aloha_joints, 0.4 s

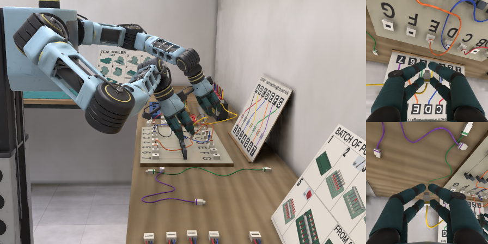R joints 49 38 -67 122 36 -87 -33, 459 -68 164, 47 14 -87, -28 96 0, 3, tips 19 -10 131, 19 10 131, -19 13 132, -19 -13 132. L joints 85 47 -99 96 55 -67 -15, 597 243 169, 48 14 -87, -28 96 0, 3, tips 19 10 131, 19 -10 131, -19 -13 132, -19 13 132. Torso joints 761. Base. Camera 324 -1341 509, 10 97 -24, 100 -9 3
[1.477, 0.826, -1.720, 1.673, 0.967, -1.175, -0.270, 0.03, 0.019, 0.010, 0.131, 0.019, -0.010, 0.131, -0.019, -0.013, 0.132, -0.019, 0.013, 0.132, 0.853, 0.655, -1.171, 2.137, 0.622, -1.510, -0.574, 0.03, 0.019, -0.010, 0.131, 0.019, 0.010, 0.131, -0.019, 0.013, 0.132, -0.019, -0.013, 0.132, 0.761, 0.000, 0.000, 0.000]

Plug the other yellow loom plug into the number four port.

[1.477, 0.824, -1.720, 1.671, 0.967, -1.176, -0.270, 0.03, 0.019, 0.010, 0.131, 0.019, -0.010, 0.131, -0.019, 0.024, 0.107, -0.019, -0.024, 0.107, 0.852, 0.657, -1.171, 2.137, 0.623, -1.508, -0.575, 0.03, 0.019, -0.010, 0.131, 0.019, 0.010, 0.131, -0.019, -0.024, 0.107, -0.019, 0.024, 0.107, 0.761, -0.003, 0.008, -0.006]
